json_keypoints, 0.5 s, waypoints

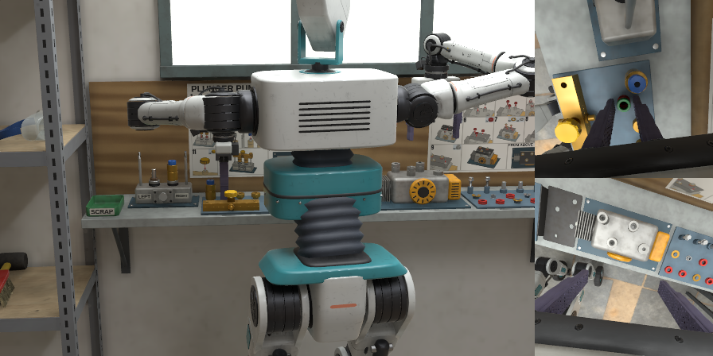R 311 -402 221, 0 0 -100, 0 -100 0, 128. L 490 185 30, 0 0 -100, 99 -13 0, 33. Base. Camera -1679 457 631, 95 -18 -25, -19 -98 -1
{"right": {"points": [311.3, -401.5, 341.0, 311.3, -327.5, 221.0, 311.3, -475.5, 221.0]}, "left": {"points": [490.2, 184.9, 149.8, 516.0, 181.4, 29.7, 463.4, 188.4, 29.9]}, "base": [0.0, 0.0, 0.000]}

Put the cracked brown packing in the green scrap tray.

{"left": {"points": [493.8, 200.5, 275.1, 519.7, 197.0, 155.0, 467.1, 203.9, 155.2]}, "base": [-0.1, 0.0, 0.000]}
